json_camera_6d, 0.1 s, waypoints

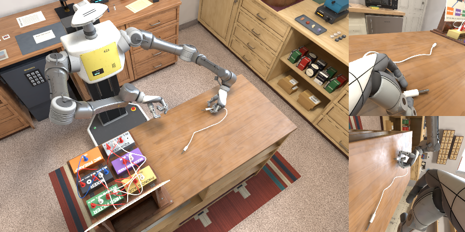R -65 -4 1359, 49 86 11, 79 -50 35, 12, tips 16 31 122, 18 71 124, 6 47 80, -11 44 71. L 226 -48 1577, -66 53 52, -23 -81 53, 12, tips 16 -31 122, 18 -71 123, 7 -47 80, -11 -44 71. Base. Camera 1288, 2 -55 -83
{"right": {"position": [-0.065, -0.004, 1.359], "rotation": [-0.359, 0.087, 0.929, 0.792, -0.498, 0.353], "gripper": 0.012, "thumb": [0.016, 0.031, 0.122], "index": [0.018, 0.071, 0.124], "middle": [0.006, 0.047, 0.080], "ring": [-0.011, 0.044, 0.071]}, "left": {"position": [0.226, -0.048, 1.577], "rotation": [-0.709, -0.231, -0.666, -0.234, -0.813, 0.533], "gripper": 0.012, "thumb": [0.016, -0.031, 0.122], "index": [0.018, -0.071, 0.123], "middle": [0.007, -0.047, 0.080], "ring": [-0.011, -0.044, 0.071]}, "base": [0.000, 0.000, 0.000]}

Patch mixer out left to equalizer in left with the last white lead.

{"right": {"position": [-0.065, -0.004, 1.359], "rotation": [-0.359, 0.087, 0.929, 0.792, -0.497, 0.353], "gripper": 0.013, "thumb": [0.016, 0.031, 0.122], "index": [0.017, 0.071, 0.124], "middle": [0.006, 0.047, 0.080], "ring": [-0.011, 0.044, 0.071]}, "left": {"position": [0.223, -0.043, 1.585], "rotation": [-0.711, -0.222, -0.667, -0.249, -0.808, 0.534], "gripper": 0.013, "thumb": [0.016, -0.030, 0.122], "index": [0.017, -0.071, 0.124], "middle": [0.006, -0.047, 0.081], "ring": [-0.011, -0.044, 0.072]}, "base": [0.000, 0.000, 0.001]}
